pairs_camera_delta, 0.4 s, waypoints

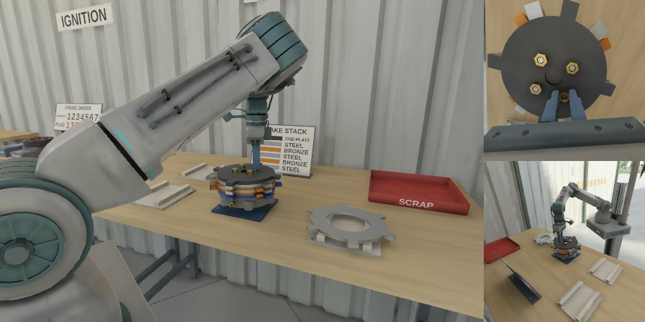R 44 10 846, 2 96 27, 10 -27 96, 16. Base. Camera 370, -2 -96 -27

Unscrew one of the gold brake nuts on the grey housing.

position x=+0 y=+2 z=+1 rotation rx=-0.1 ry=-24.0 rz=-6.4 grip=-16 | base forward=+0 left=+0 turn_left=+0.0
